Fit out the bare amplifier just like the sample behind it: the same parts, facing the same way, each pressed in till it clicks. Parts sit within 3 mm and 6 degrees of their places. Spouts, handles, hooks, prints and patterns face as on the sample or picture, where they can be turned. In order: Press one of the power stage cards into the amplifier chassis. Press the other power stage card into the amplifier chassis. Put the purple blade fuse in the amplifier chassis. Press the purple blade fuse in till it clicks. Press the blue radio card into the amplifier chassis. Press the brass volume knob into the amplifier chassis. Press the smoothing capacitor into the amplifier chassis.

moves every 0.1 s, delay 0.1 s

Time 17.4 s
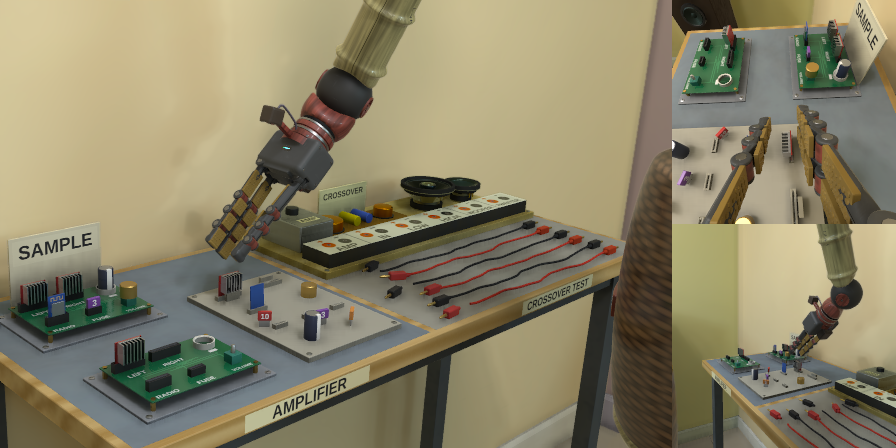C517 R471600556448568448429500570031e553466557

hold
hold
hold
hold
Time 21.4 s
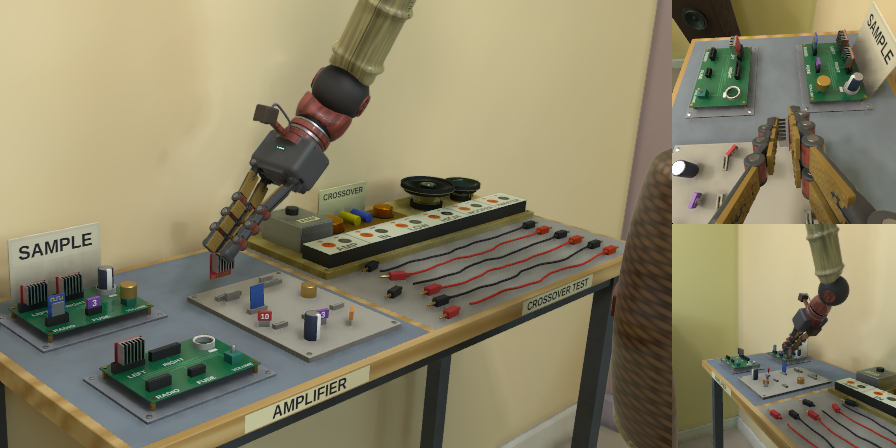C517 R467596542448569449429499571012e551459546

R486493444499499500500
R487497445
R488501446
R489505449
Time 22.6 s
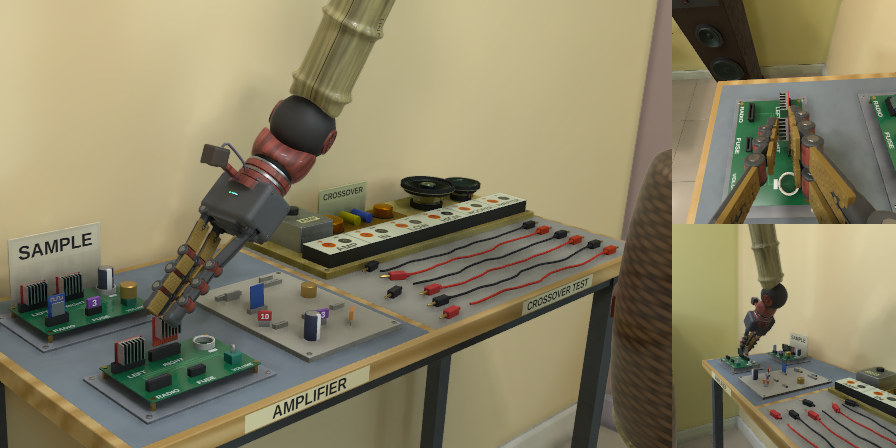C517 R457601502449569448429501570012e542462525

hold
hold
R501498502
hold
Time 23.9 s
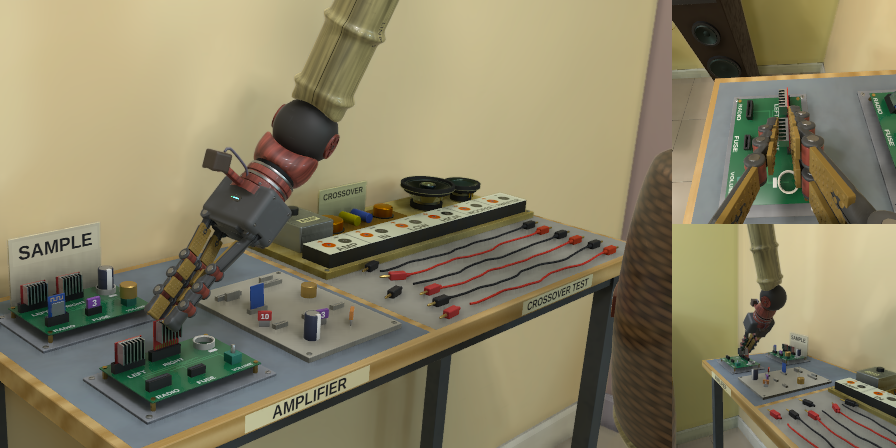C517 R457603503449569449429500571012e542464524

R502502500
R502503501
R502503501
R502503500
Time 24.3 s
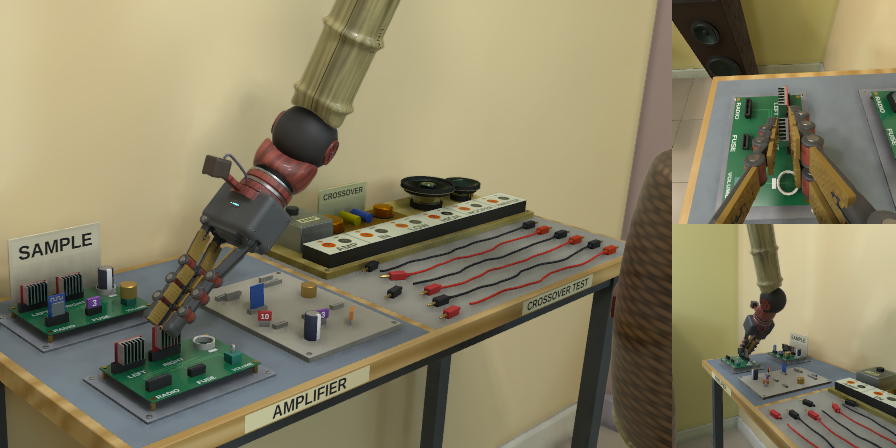C517 R457605503448568449429499571012e542466525

R503503500
R503503500
R504505499
R504507499
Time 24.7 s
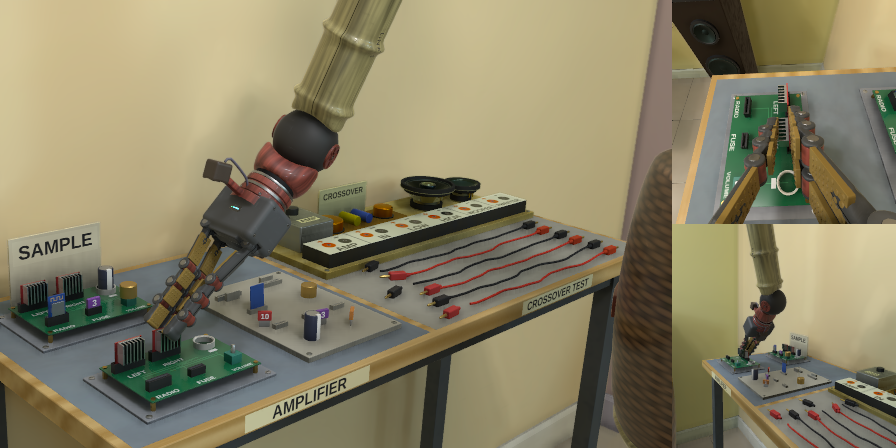C517 R457606503448568449429499571012e541466525

R505509499
R505511499
R506513498
R506515498
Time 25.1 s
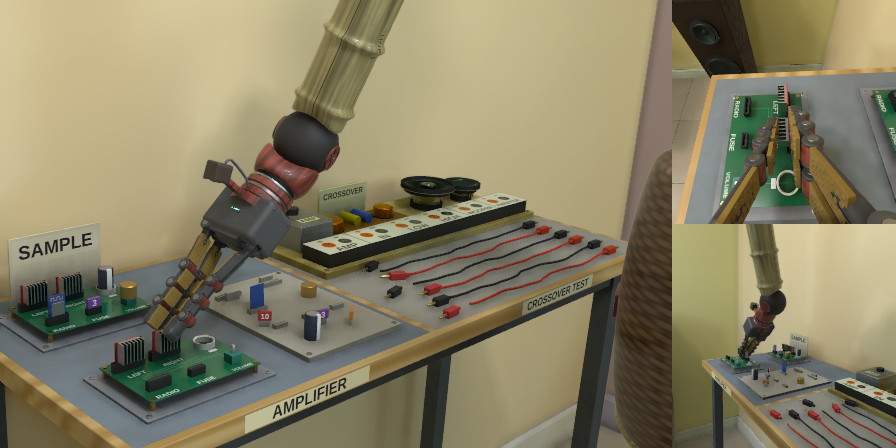C517 R457606503448568449429499571012e541467525

R507517498
R501499500500500499500
hold
hold
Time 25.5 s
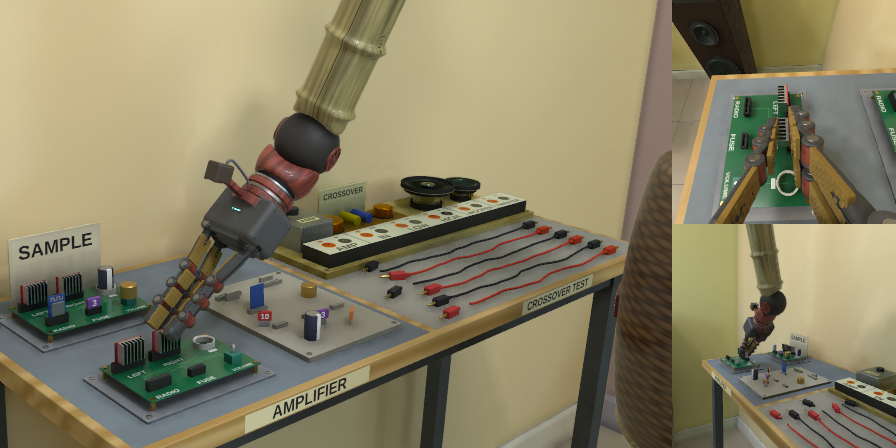C517 R457606503448568448429499570012e541468525

hold
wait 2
R502498500500500500500
hold
hold
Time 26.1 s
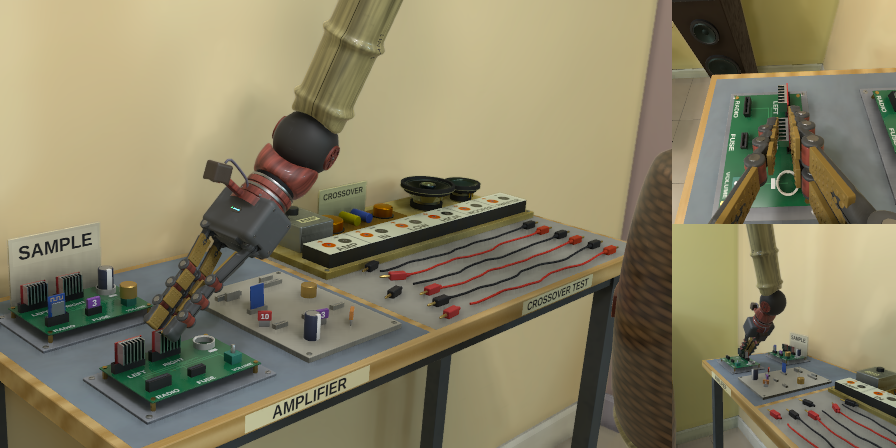C517 R457606503448568449429499570012e541467525

hold
R502498500500500500514
hold
hold
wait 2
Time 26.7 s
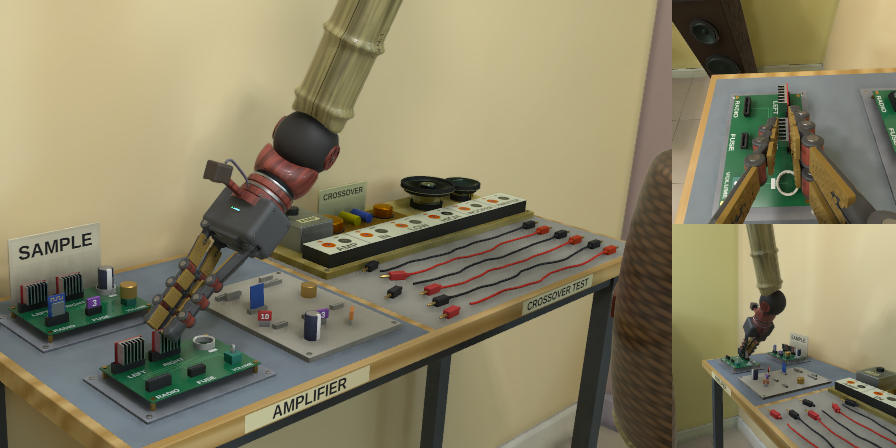C517 R457606502448568449429498570012e542466525

hold
R501498501
hold
R502494501
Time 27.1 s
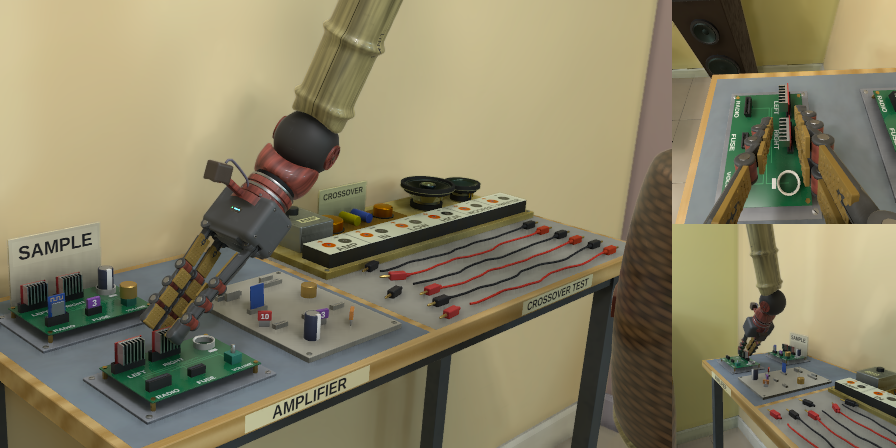C517 R457606502448568449429499570026e542466525

R503485501500500499500
R507474504500501498500
R516465512501502496500
R528464520503503495494
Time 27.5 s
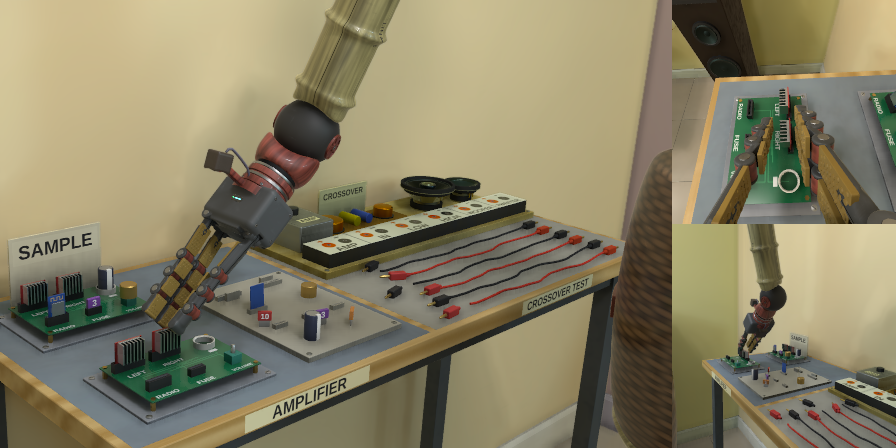C517 R458601503448569449429499571026e543462524

R536469527504505494500
R542478530505506493500
R545487533505506492500
R546494534506506492500
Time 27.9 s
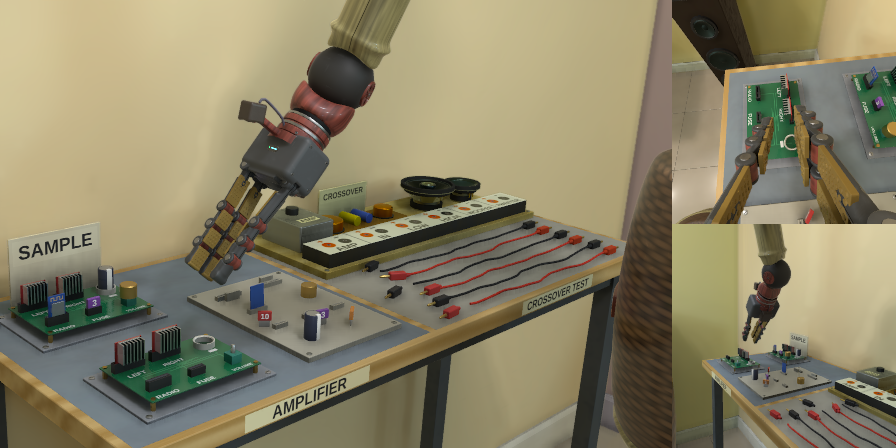C517 R471589513451575456434501575022e553446527

R546501534506507492500
R546506534506507492500
R545512533506507493500
R542520530505506494500
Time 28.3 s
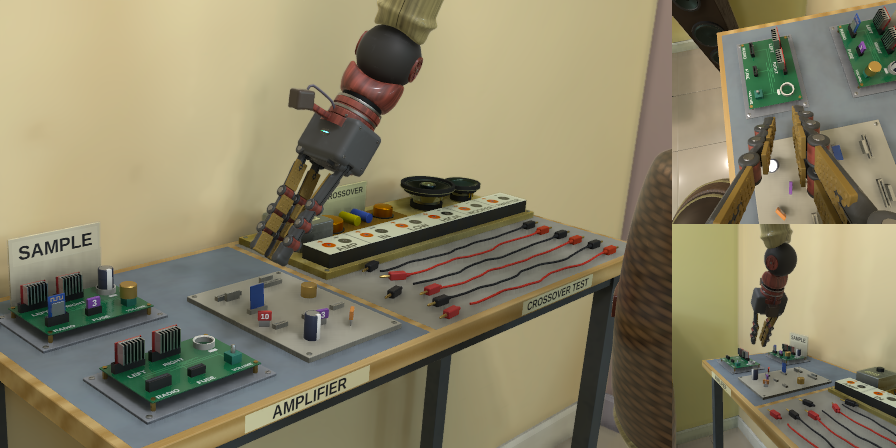C517 R489589527455583467442501581020e562438531

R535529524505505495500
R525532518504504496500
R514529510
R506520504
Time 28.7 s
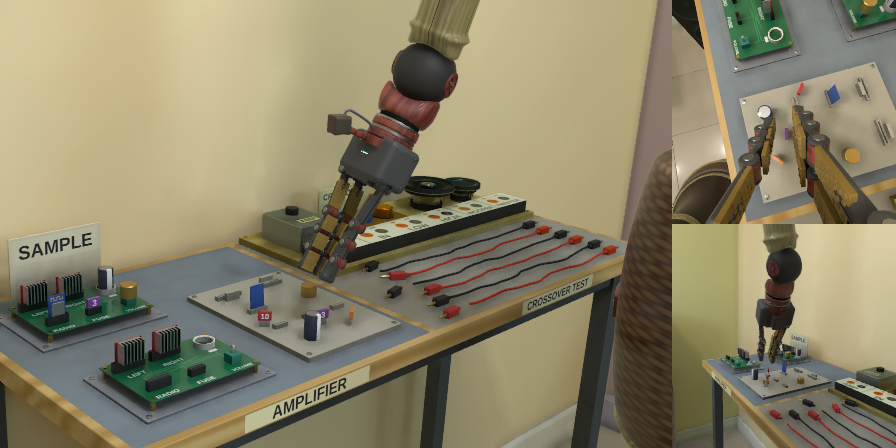C517 R502600537458587475448499585020e565442536

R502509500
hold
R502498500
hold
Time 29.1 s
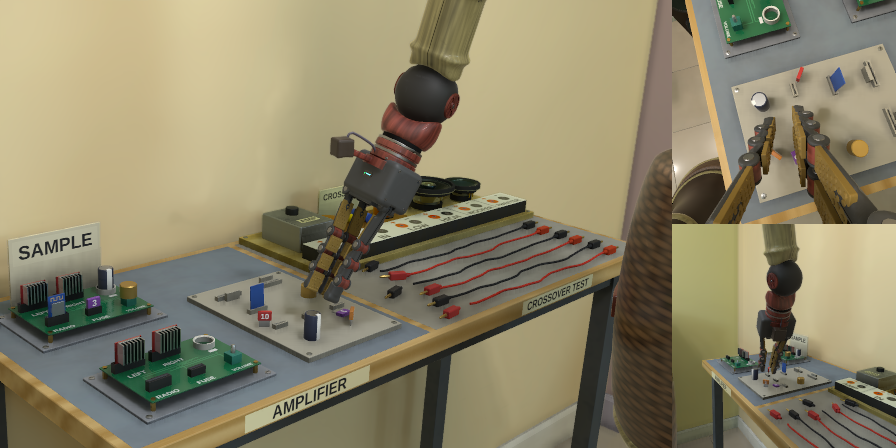C517 R503605538459588476449499586020e564446537

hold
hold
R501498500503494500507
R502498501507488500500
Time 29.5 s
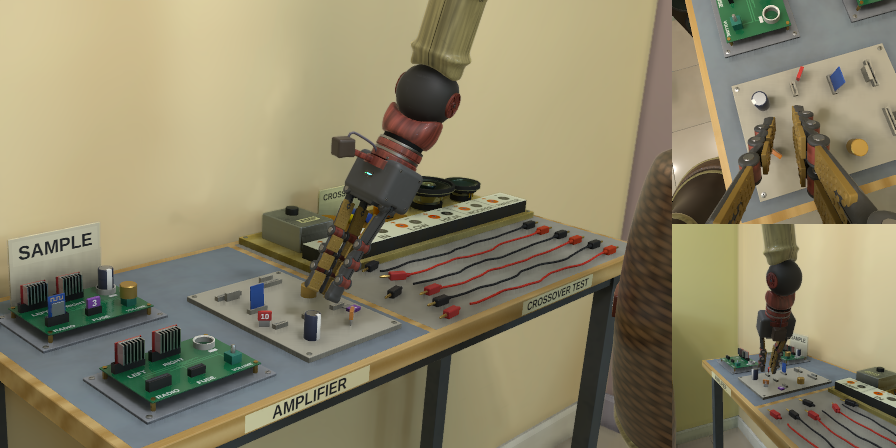C517 R504605538459588476449499586020e564446537

R504498502512481500500
R505498503514476500500
R506498503515472500500
R507498504515470500500
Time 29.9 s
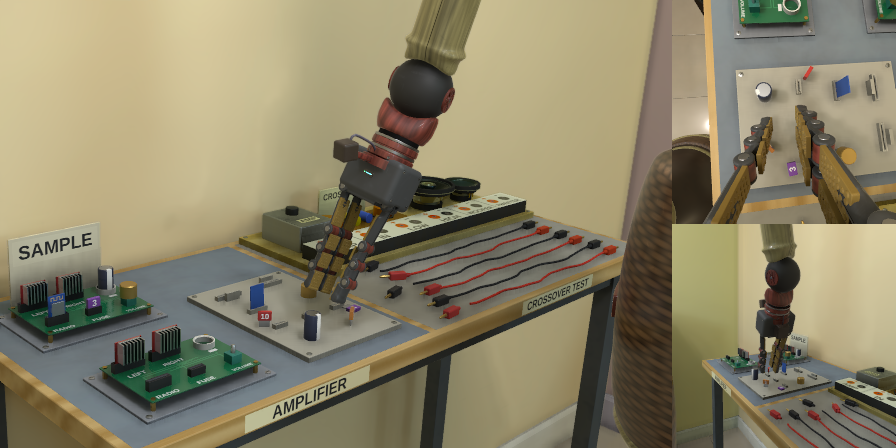C517 R505605539465592481426486566027e563444534

R507498505515469499500
R508498506514470498500
R508499507513470498500
R509499507513469498500
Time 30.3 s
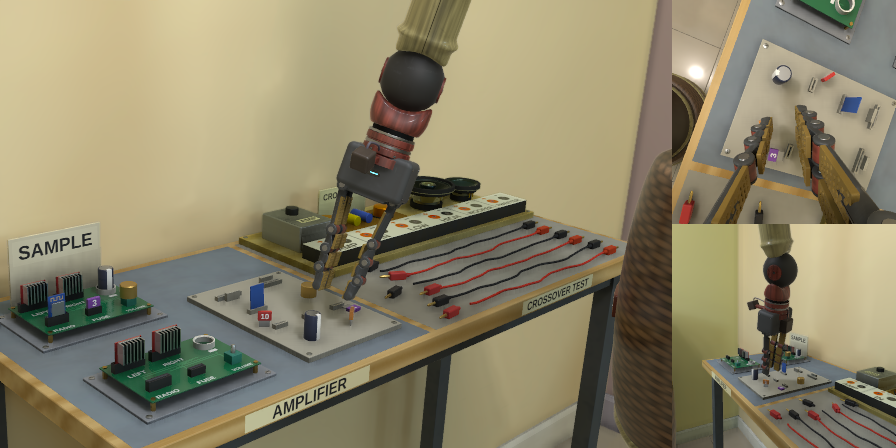C517 R507605541472595486408478531027e562443533

R509498507512469497500
R510498507511469496500
R510498508510469496500
R509499509510468496500
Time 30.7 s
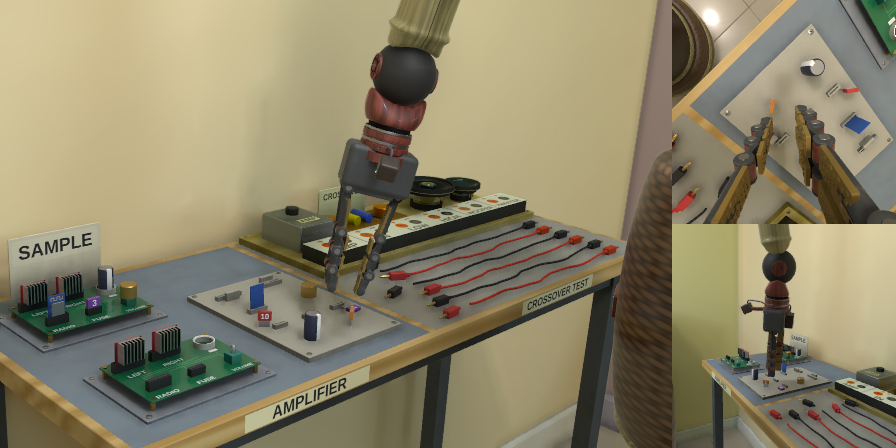C517 R510605544482598492404481480027e558440533

R510499508509468495500
R510499508509468494500
R509499508508470494500
R507500507506473495500
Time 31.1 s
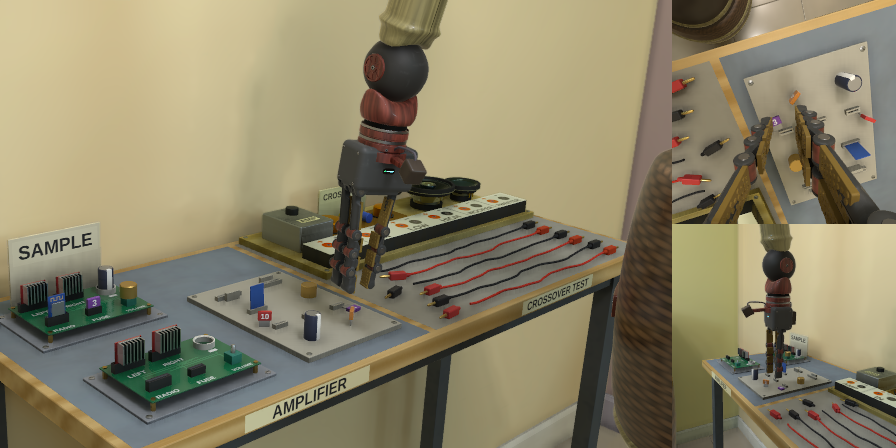C517 R513605547490600499422492438027e553438533

R505503505504480496500
R504505503503487497500
R503504501
hold
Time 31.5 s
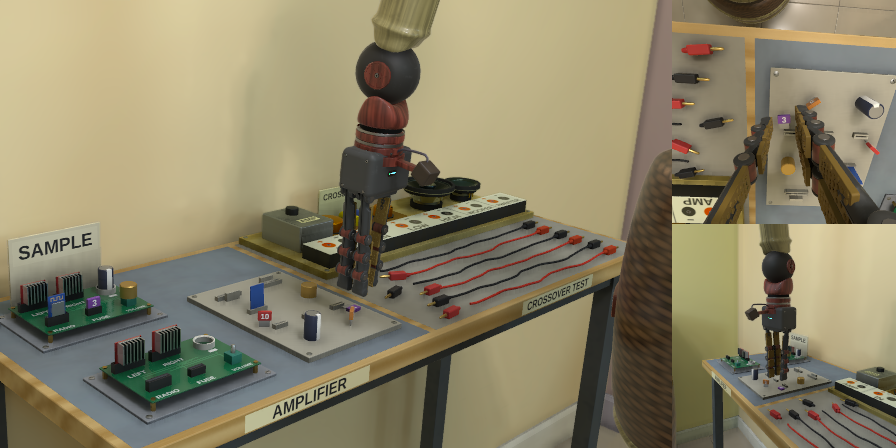C517 R515606549495600503439499421027e552439533

R501499501500500500500
R501498501
hold
R501504500500499500500
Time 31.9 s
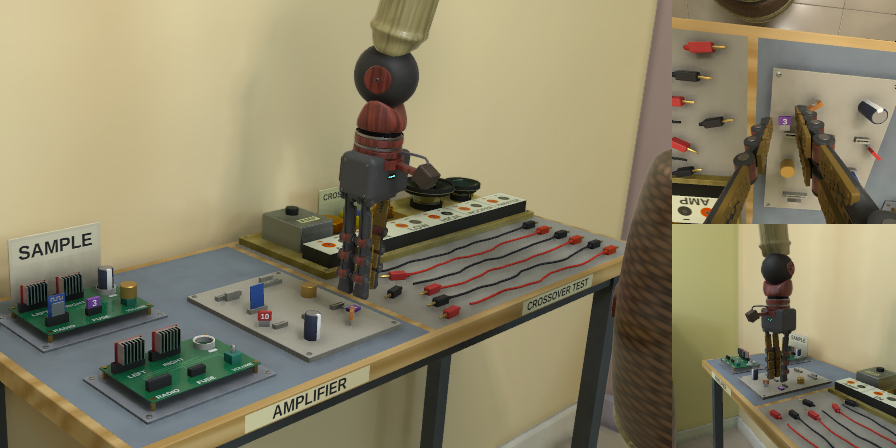C517 R515607549496600503440500420027e551440533

R502514500501498501500
R503518500
R502512500
R501504500
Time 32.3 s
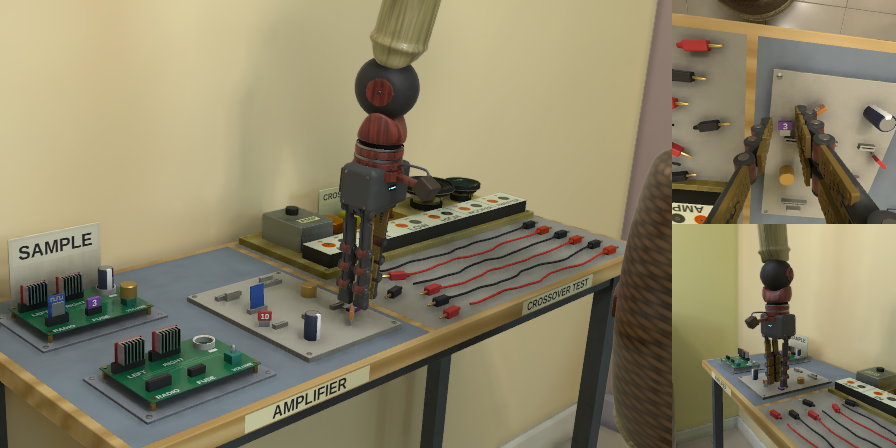C517 R515612549495600504442500419027e549443534

hold
hold
R501498501
hold
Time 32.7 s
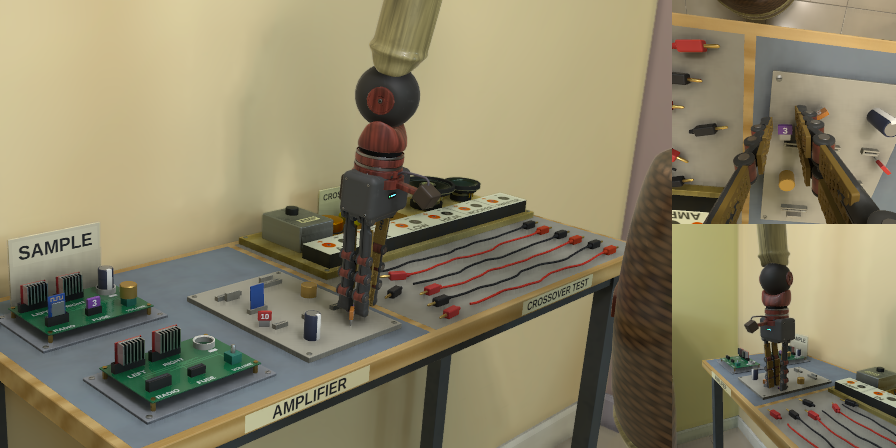C517 R515613549495600504442500419027e548444534

hold
R501500500
hold
R502501500
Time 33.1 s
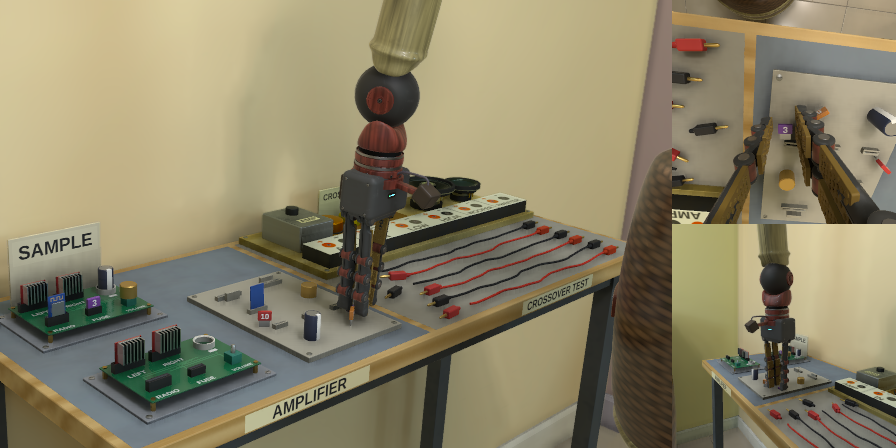C517 R515613549495600504442500419027e548445534

R502502501
R502503501
R501502501
R501502500
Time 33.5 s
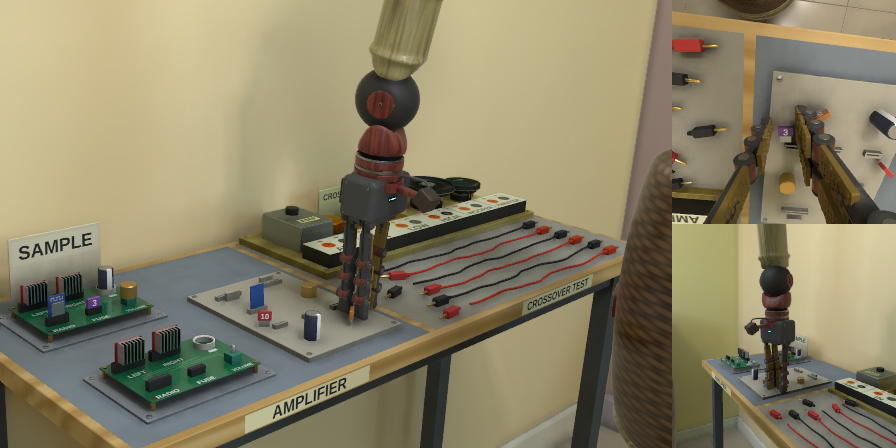C517 R515615549495600504442500419027e548446534

R501498500
hold
hold
hold
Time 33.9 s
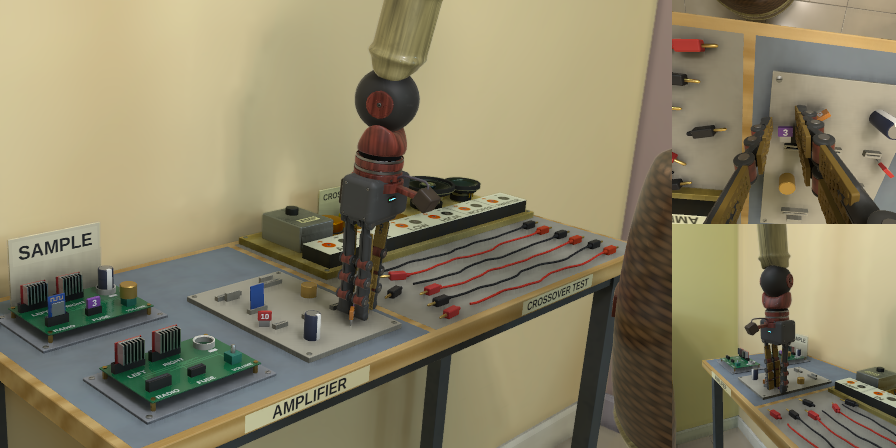C517 R515615549495600504442500419027e548446534

hold
hold
hold
hold
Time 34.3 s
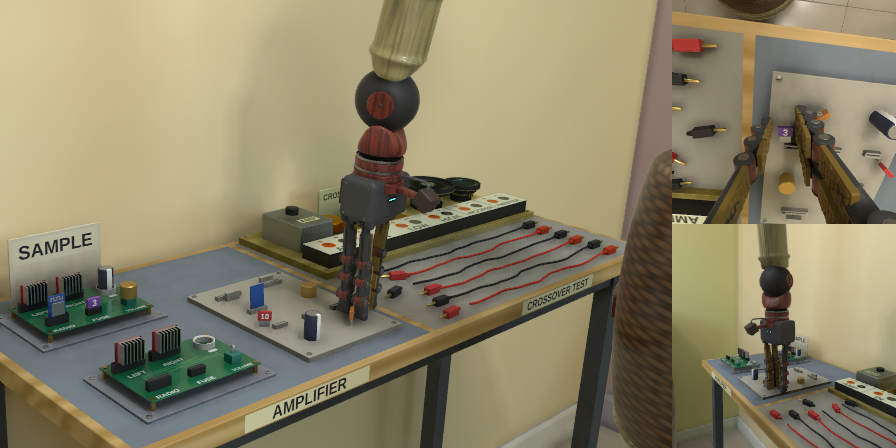C517 R515615549495600504442500419027e548446534

R501499501500500500480
hold
hold
hold
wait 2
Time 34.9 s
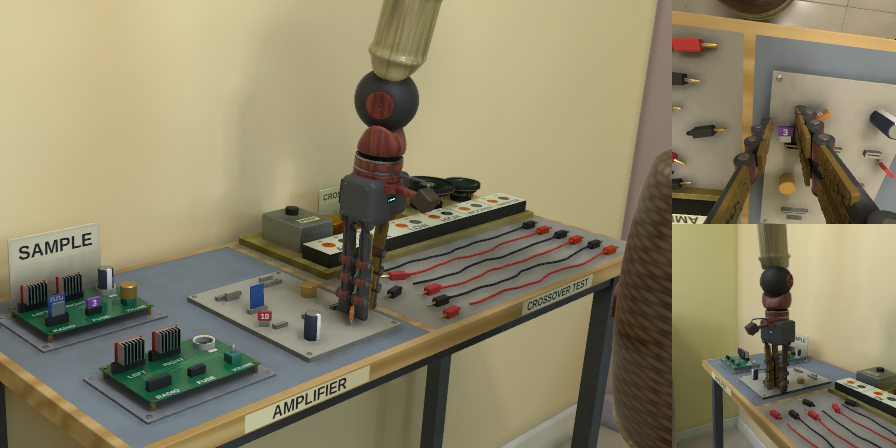C517 R515615549495600504442500419022e548446534

R501498500
hold
hold
hold
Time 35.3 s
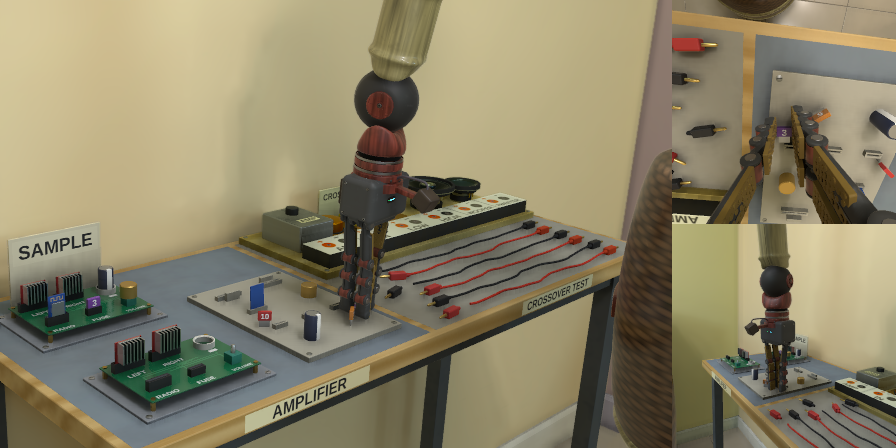C517 R515615549495600504442500419017e548446534

hold
hold
R502488500
R501478499500498500500
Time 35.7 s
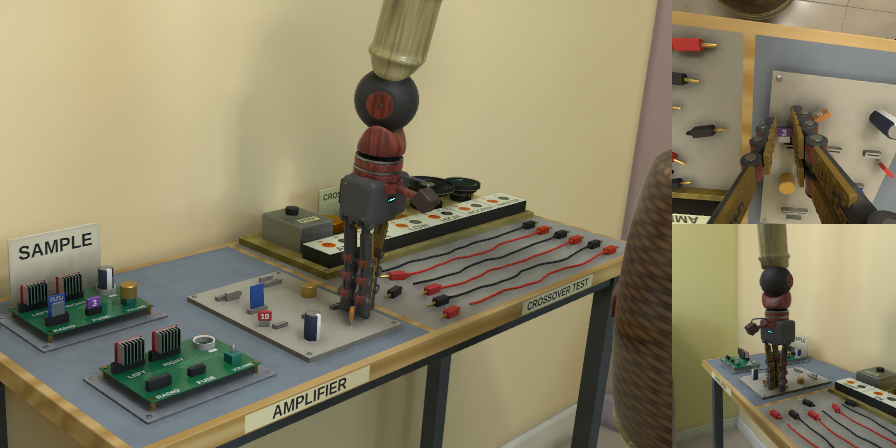C517 R515615549495600504442500419017e548446534

R497472495504491503500
R494475490507483504500
R493479486510479505500
R491485486510479505500
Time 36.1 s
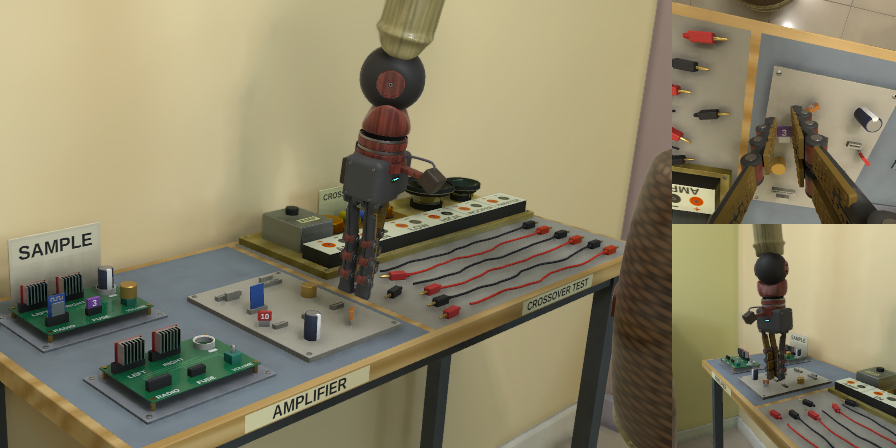C517 R514606547491599508451502413017e553438529

R493492486511479504500
R493495488511479504500
R492495486513477503500
R488494483516472503500
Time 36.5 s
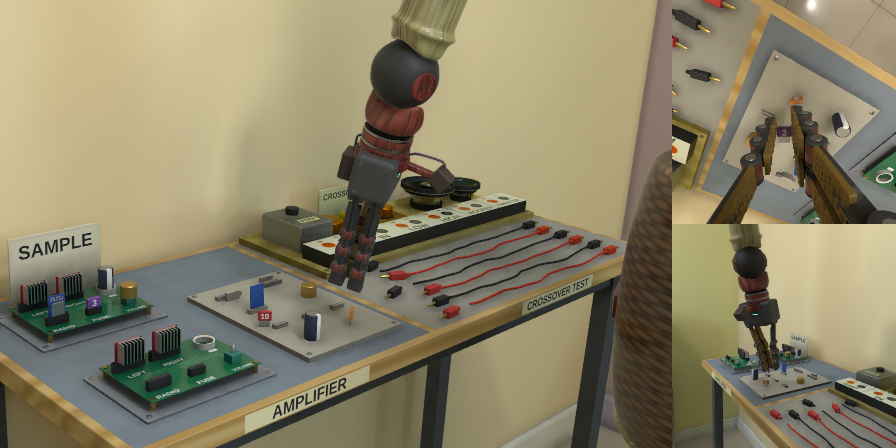C517 R509601541480596520482516403017e570442515

R486495479521467502500
R484495477524465502500e519522471
R483496477527466500500e501516473
R480496476529466498500e485513474
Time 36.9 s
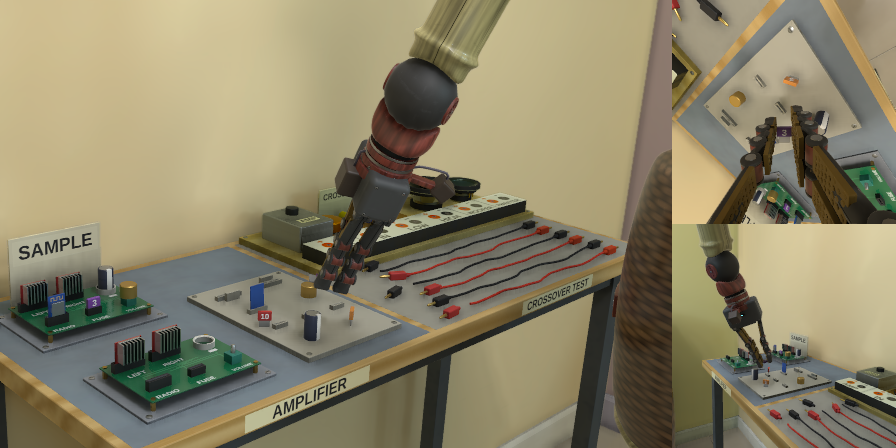C517 R504600534467588533518541410017e579448505

R478497476530468497500e480516472
R478495475531469496500
R480497474533471494500
R481496473535473492500
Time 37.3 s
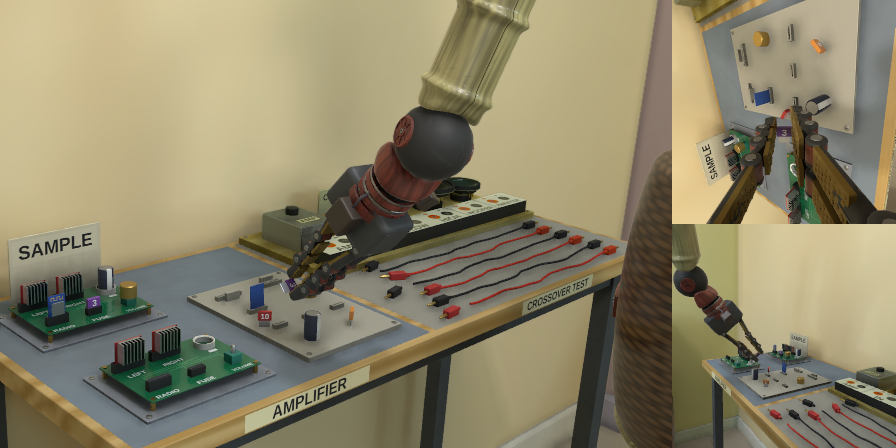C517 R494599523451573549553569450017e573454494

R480496473536476491500
R479498472537478490500
R478499472538480489500
R479500471538482488500
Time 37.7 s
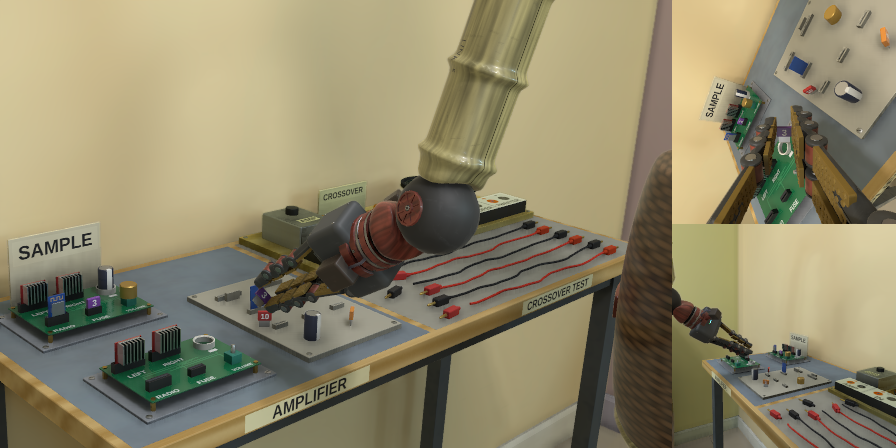C517 R484598510438548562570569516017e562469476

R479501470539485487500
R479503469540487487500
R480506469539490487500
R481509472537493487500
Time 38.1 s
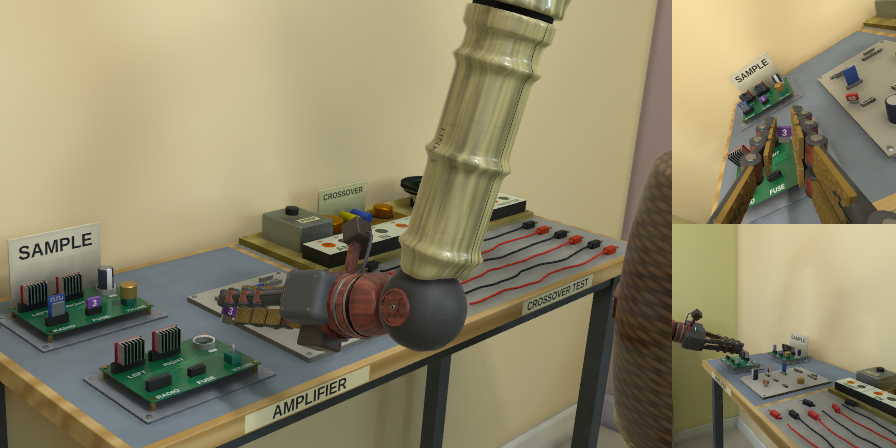C517 R476598499432526569573539556017e556482466

R484512477531495489500
R491515487519497493500
R498514495509498497500
R501507500
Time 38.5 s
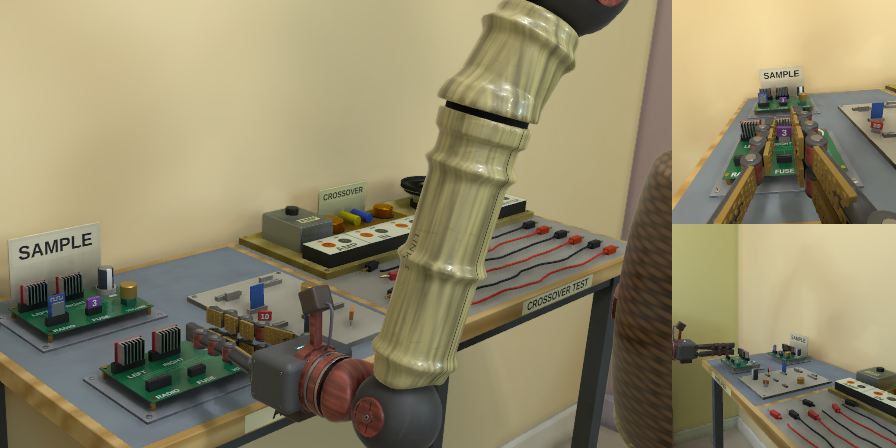C517 R470605489430505571571500570017e551504457

hold
hold
hold
hold
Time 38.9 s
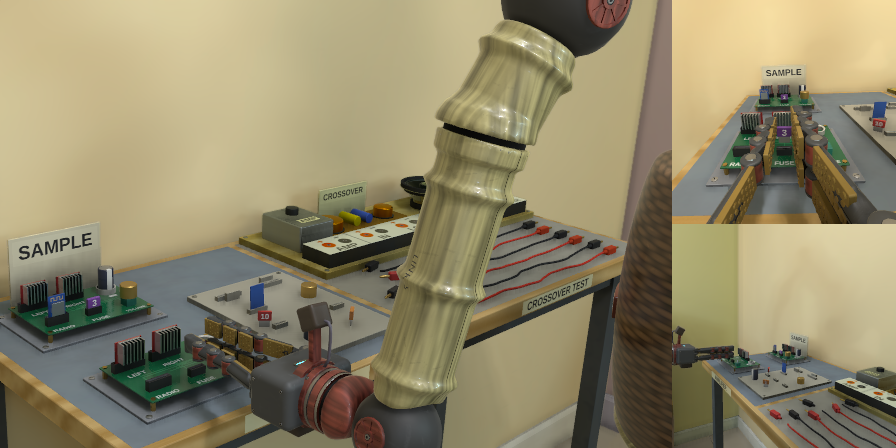C517 R470606489429504571571499571017e551505457

R500499501
R500499501
R500500501
R501501501
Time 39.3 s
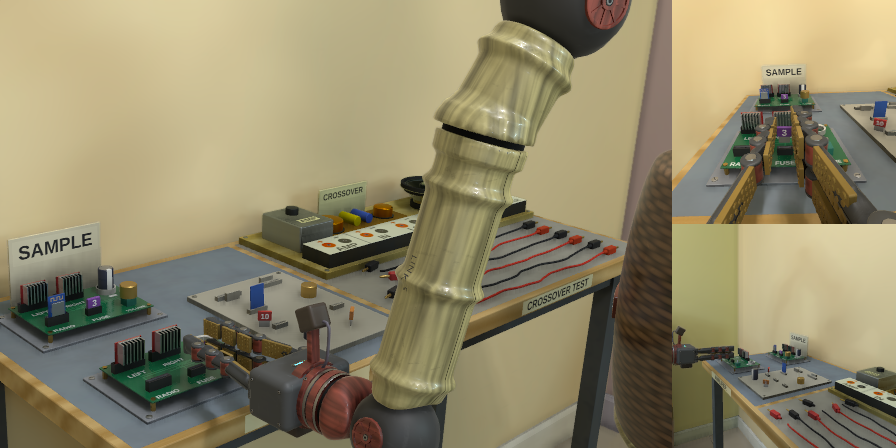C517 R469606489429504571571499571017e551505457

R501502501500500499500
R501503500
R501503500
R502503501
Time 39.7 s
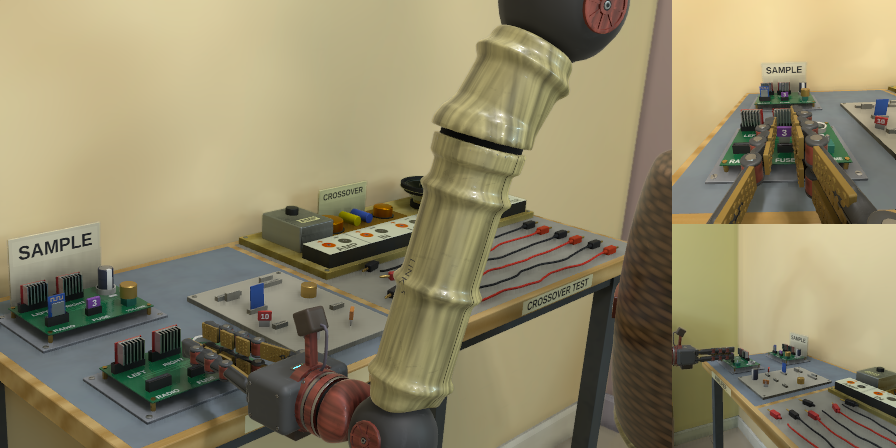C517 R469608489429505571571498571017e551506457

R501498500
hold
hold
hold
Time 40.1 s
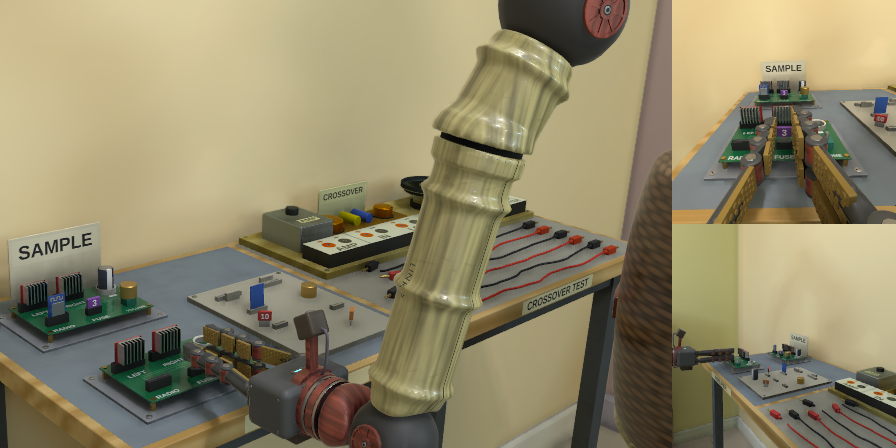C517 R469609489430505571571498571017e551507457

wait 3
R501498500
R501500500
R501501500
R501503500
R501504500499500500500
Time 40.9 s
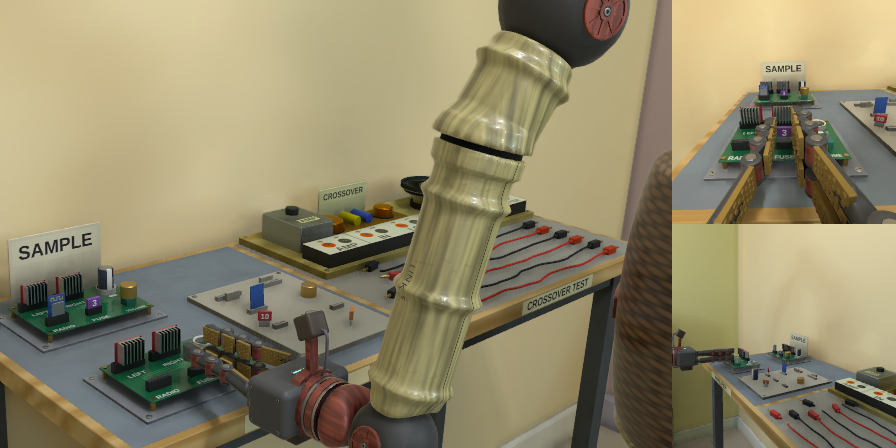C517 R469609489430504571571498570017e551507457

R501505501
R501498501
hold
hold
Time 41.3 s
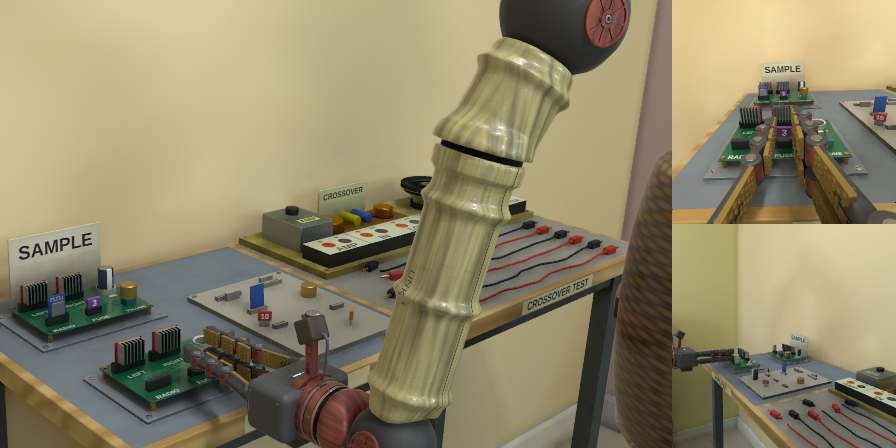C517 R469609489430504571571498570017e550508456

R501498500
hold
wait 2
R501500500
R501501500
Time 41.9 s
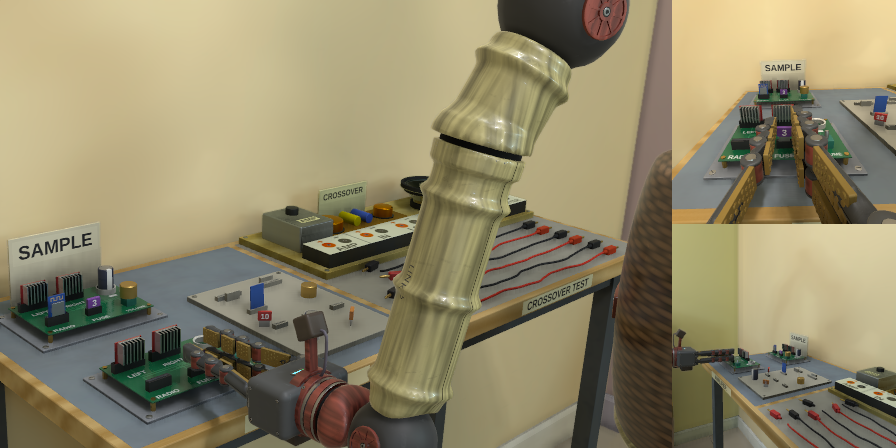C517 R469609489430505571571498570017e551507456

R501503500
R501504500
hold
hold
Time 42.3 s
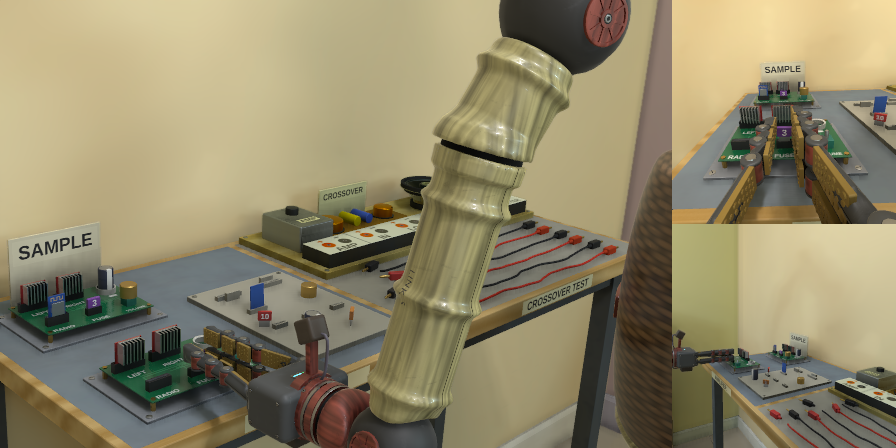C517 R469609489430503571571499570017e550509456

R500501501
R501499501498499499513
hold
hold
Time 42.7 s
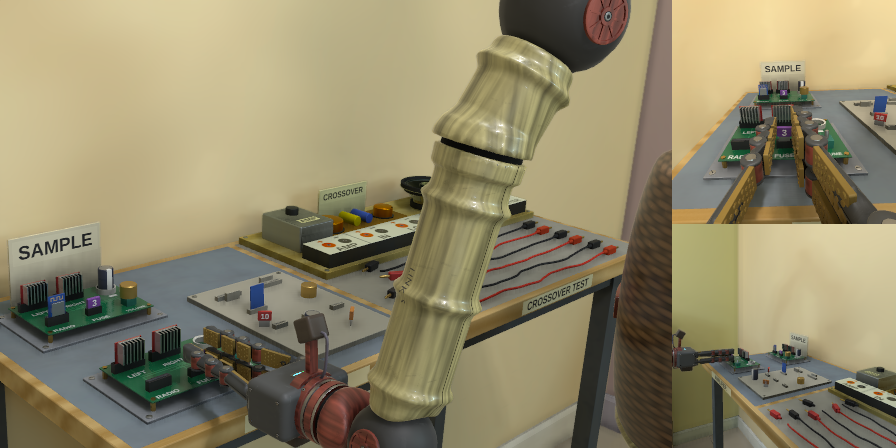C517 R469609489430505571571499570017e550508457

R501498500
R502497501500500500500
hold
hold
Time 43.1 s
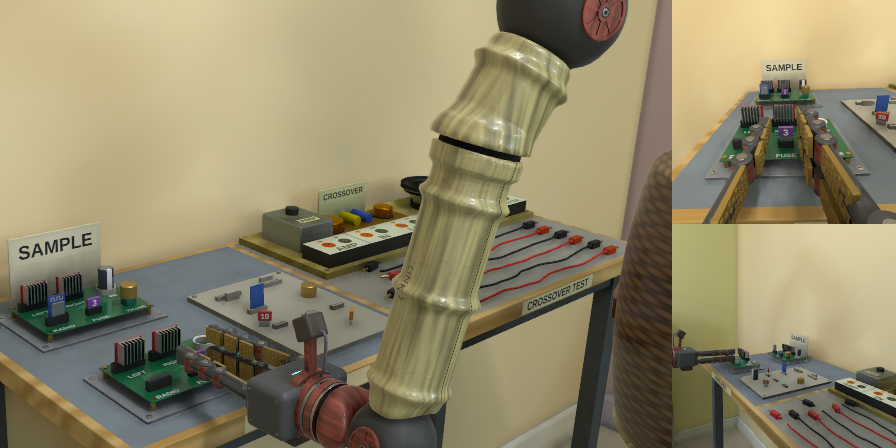C517 R469609489430505571571499571030e551507457

R502498499
R503497498
R506495496
R508492494
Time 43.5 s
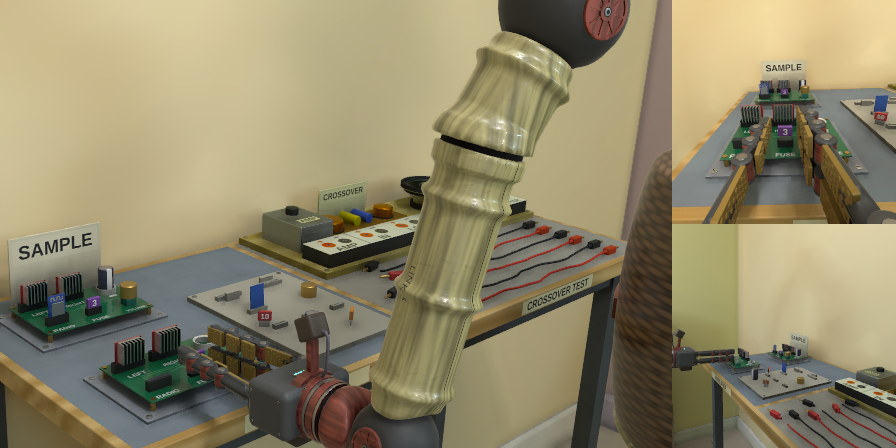C517 R470609488430505571571499571030e551507456

R509488493
R508483493
R507478495
R505476496
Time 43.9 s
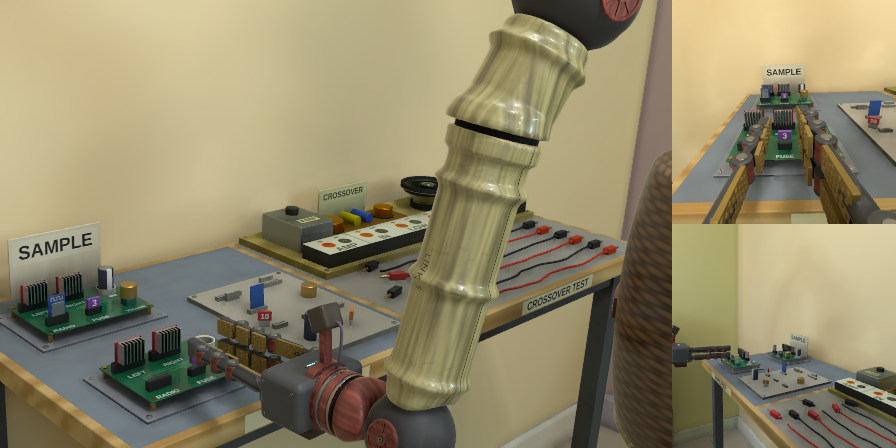C517 R473604485429505571571499571030e553503454

R503483499
hold
hold
hold
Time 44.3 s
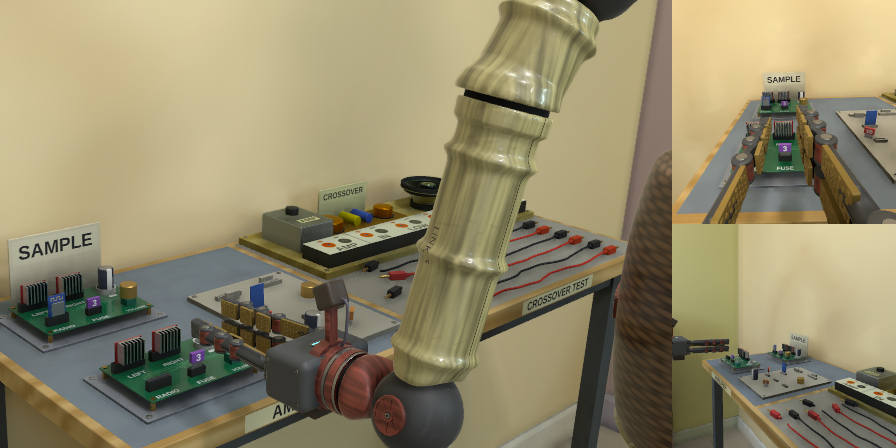C517 R473599485430505571571499571030e554497454

hold
R502497501493500500500
R501497501485501501500
R499495503476503501500
